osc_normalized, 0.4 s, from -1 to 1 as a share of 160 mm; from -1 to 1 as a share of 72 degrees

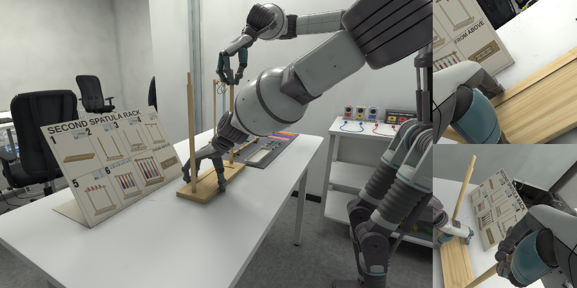R 630 130 363, -1 1 -100, 83 55 0, 2, tips 22 49 152, 33 66 153, 9 76 155. L 682 328 20, 1 -1 -100, -97 23 -1, 107, tips 22 7 153, 30 -122 156, 6 -119 155. Base. Camera 420 1089 420, 27 -91 -30, -96 -28 -1

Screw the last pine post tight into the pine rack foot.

[-0.002, 0.007, -0.001, -0.002, 0.002, -0.589, 1.00, 0.000, 0.000, -0.002, 0.000, 0.000, 0.000, 0.002, -0.017, -0.007, 0.002, 0.001, -0.002, 0.000, 0.000, 0.000, -0.56, -0.009, 0.002, -0.001, 0.000, 0.000, 0.000, 0.000, 0.000, 0.000, 0.000, 0.000, 0.000]
